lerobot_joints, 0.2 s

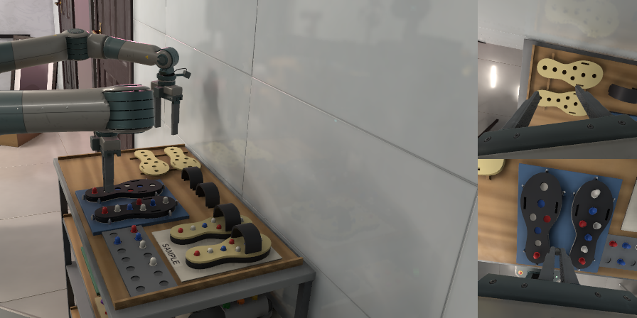R joints 100 36 -107 128 -90 77 -88, 460 -136 81, -1 0 -100, -1 -100 0, 12. L joints 97 24 -98 68 -82 87 -118, 746 180 135, 0 0 -100, 32 -95 0, 90. Torso joints 651. Base. Camera 173 -1457 726, 44 81 -38, 89 -45 7
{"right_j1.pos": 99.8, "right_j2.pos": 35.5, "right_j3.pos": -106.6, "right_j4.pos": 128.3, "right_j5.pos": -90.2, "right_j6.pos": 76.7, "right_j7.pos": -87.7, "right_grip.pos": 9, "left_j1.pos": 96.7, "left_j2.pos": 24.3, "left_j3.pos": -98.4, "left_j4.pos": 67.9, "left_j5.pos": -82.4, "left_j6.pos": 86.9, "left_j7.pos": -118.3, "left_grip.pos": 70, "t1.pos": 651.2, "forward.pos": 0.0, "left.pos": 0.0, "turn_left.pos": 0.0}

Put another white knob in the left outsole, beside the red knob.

{"right_j1.pos": 97.3, "right_j2.pos": 28.4, "right_j3.pos": -105.7, "right_j4.pos": 124.7, "right_j5.pos": -91.6, "right_j6.pos": 76.0, "right_j7.pos": -83.7, "right_grip.pos": 0, "left_j1.pos": 96.8, "left_j2.pos": 24.3, "left_j3.pos": -98.4, "left_j4.pos": 67.9, "left_j5.pos": -82.4, "left_j6.pos": 86.9, "left_j7.pos": -118.3, "left_grip.pos": 70, "t1.pos": 651.2, "forward.pos": 0.0, "left.pos": 0.1, "turn_left.pos": 0.0}
